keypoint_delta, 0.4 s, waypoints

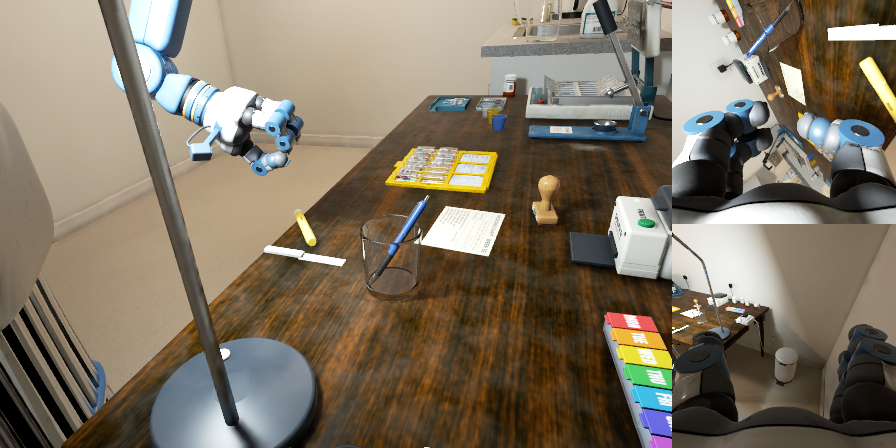R -718 -63 -68, 99 7 -9, -9 -3 -100, 115, tips 0 -72 116, 15 70 117, -15 70 117. L -91 182 603, 84 53 -14, -43 79 44, 23, tips 0 24 108, 15 -22 109, -15 -22 110. Camera 354, -4 46 89, 100 8 0

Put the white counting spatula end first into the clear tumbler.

R500500500 L465541520467530479493528535t500500500m500500500
